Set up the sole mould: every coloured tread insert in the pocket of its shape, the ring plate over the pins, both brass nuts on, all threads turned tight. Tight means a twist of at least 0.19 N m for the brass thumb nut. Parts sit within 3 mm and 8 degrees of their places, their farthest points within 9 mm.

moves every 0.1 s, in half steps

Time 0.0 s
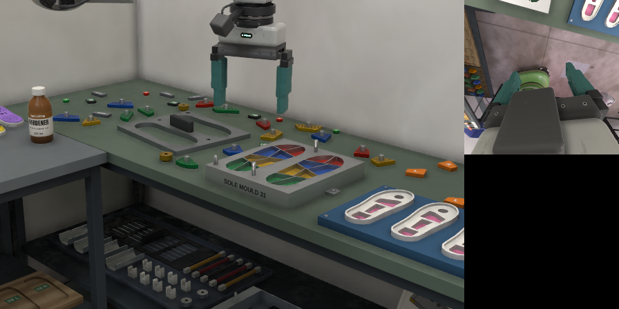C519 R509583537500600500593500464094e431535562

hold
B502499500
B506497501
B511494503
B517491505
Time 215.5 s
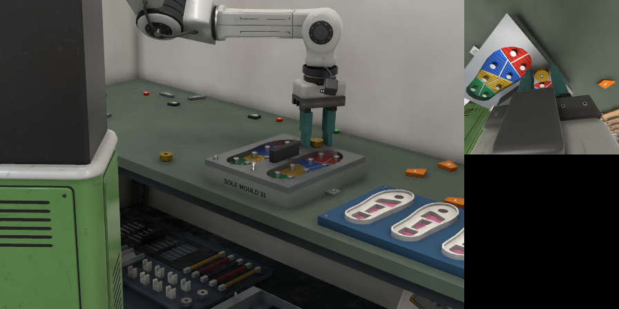C519 R545623613500600500595500531037e466560638

hold
hold
R500470498500500500511
R500440498
R500428500e505476521
R500436500e507476519
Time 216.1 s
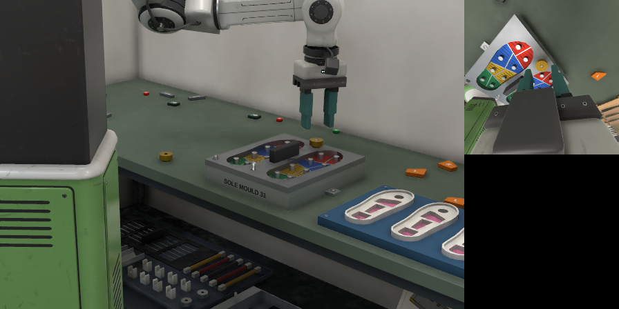C519 R545612613500600500595500531044e467557640

R500460500
hold
hold
hold
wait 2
B496501505
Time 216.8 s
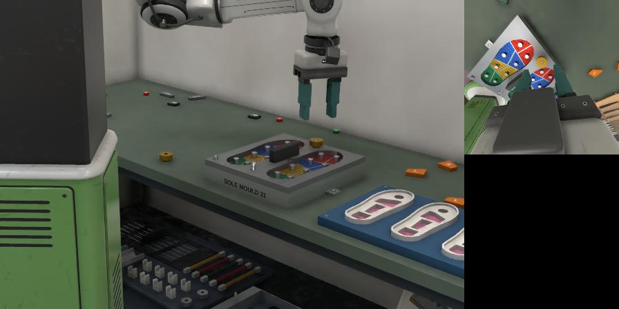C519 R545608613500600500595500531048e468556642

B484502519
B469503537
B459504548
B459504548
B467504539
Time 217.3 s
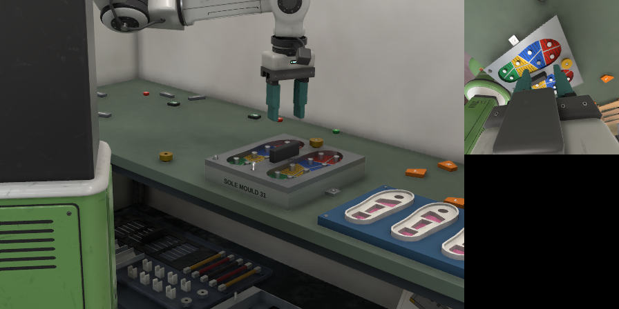C519 R527608609500600500590500543048e446556628

B481502523
hold
hold
hold
hold
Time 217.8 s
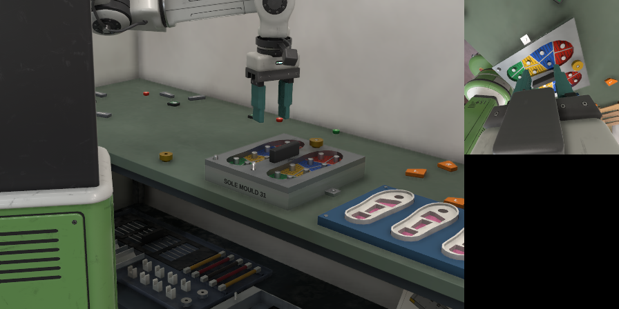C519 R522608608500600500588500547048e440556623

hold
R498500500500500500505
R488500502
R473500506
R454502511
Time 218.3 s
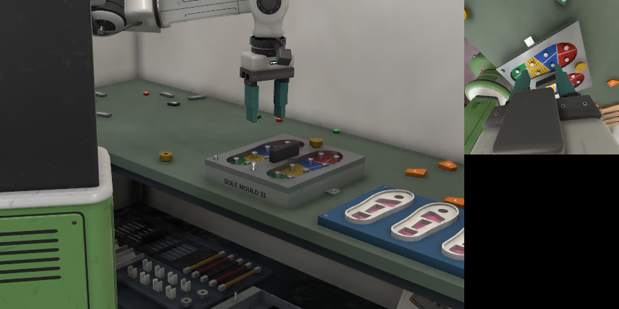C519 R518608609500600500588500547053e438556623

R437504514
R418504518500498500500e417508499
R406504520e403504497
R402504521e398502494
R400504521e399498488
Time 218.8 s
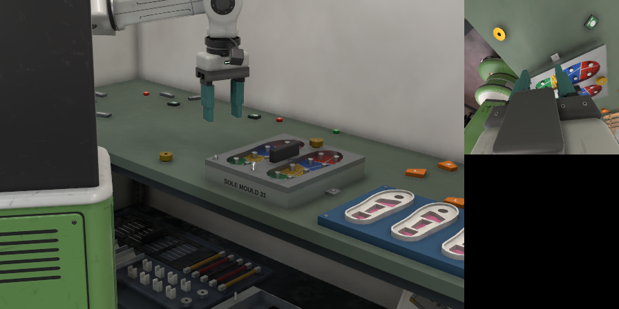C519 R495610614501600500588499548053e415558622

R400508521500498502500e397494484
R402514521e400490478
R412528521e411490476
R425540517e425494472
R446546512e447498474
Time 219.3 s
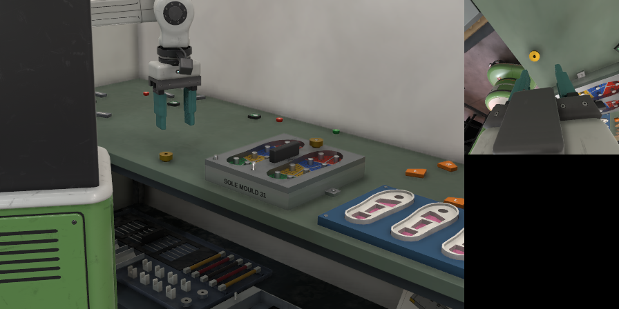C519 R472617619500600500588500548053e390557616

R465546507e469502479
R481538503e486504488
R491528503500498500500
R500514502
R500506500
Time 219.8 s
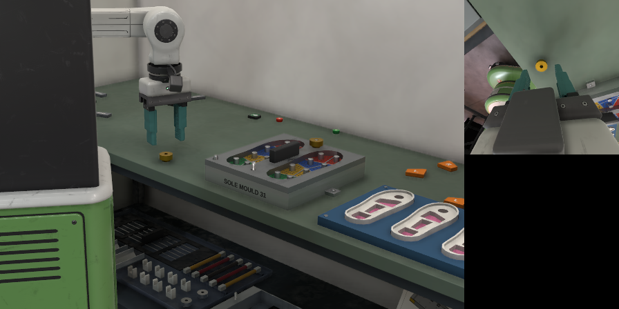C519 R469624620500600500587500549053e386558612

hold
hold
hold
R500512500500500500487
R500528500
R500536498
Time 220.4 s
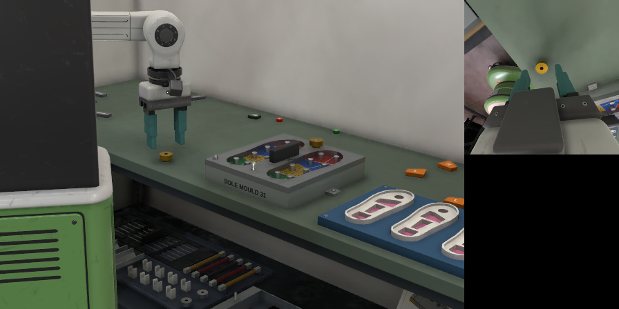C519 R468627620500600500587500549053e386559611

R500536498
R500526498
R500518500
hold
R500502500
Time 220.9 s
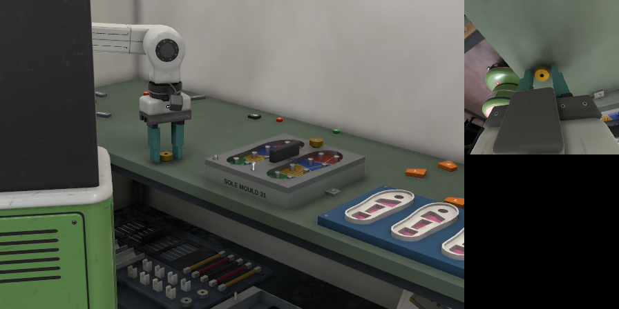C519 R469634619500600500587500549040e387561609

hold
R500500500500500500460
hold
hold
hold
hold
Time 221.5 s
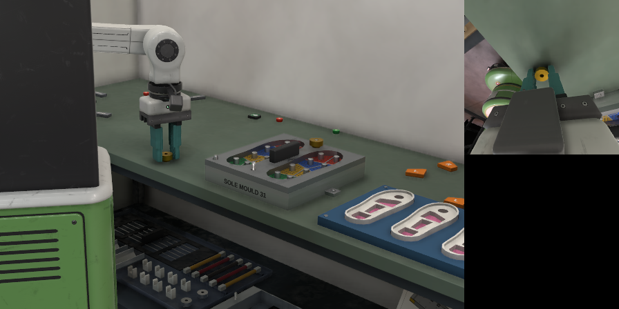C519 R468634619500600500587500549028e387561609

hold
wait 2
R500478500e498490510
R502454498e496484516
R509434491e503484519
R521426479
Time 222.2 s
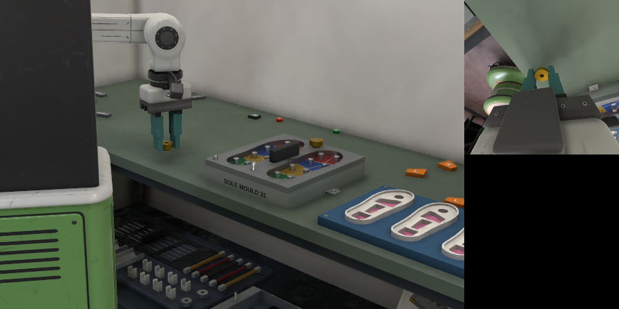C519 R469626619500600500587500549027e387558612

R538428463
R552440449
R567456436
R578470427e590526510
R583482422e600514518
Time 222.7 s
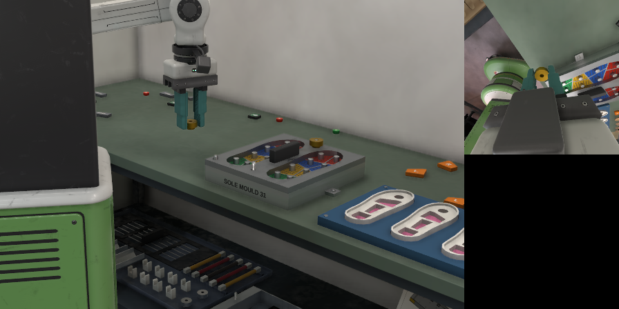C519 R484612605500600500587500549027e402562615

R583492420500502500500e604506518
R581500422e607498517
R581506424e606498508
R573512432e592506492
R562520441e572514477
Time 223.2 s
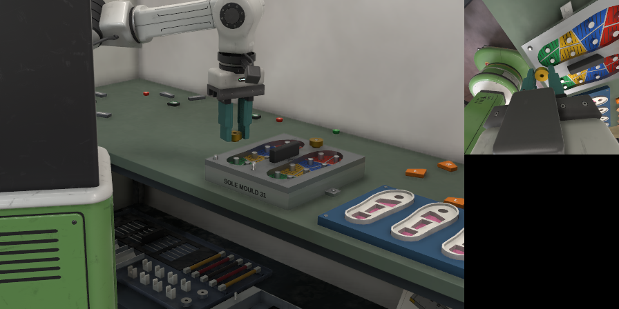C519 R505612585499600500587501548027e430563618

R543524456e548514477
R529524472
R516518488
R507512495
R500508498
